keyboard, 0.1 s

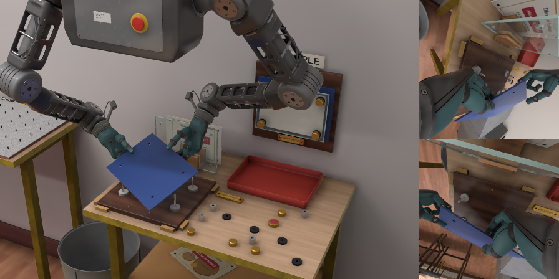R -107 871 1540, -70 14 -70, 13 99 6, 20, tips 14 31 124, 23 65 125, 6 66 125, -10 42 61. L -232 903 1585, 55 -16 -82, -39 -92 -8, 0, tips 14 -39 124, 23 -52 126, 5 -52 124, -10 -42 57. Base. Camera 1025, 1 47 88, 100 -1 0

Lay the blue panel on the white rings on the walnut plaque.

R> x1 index 0 -1 0 ring 0 -1 1
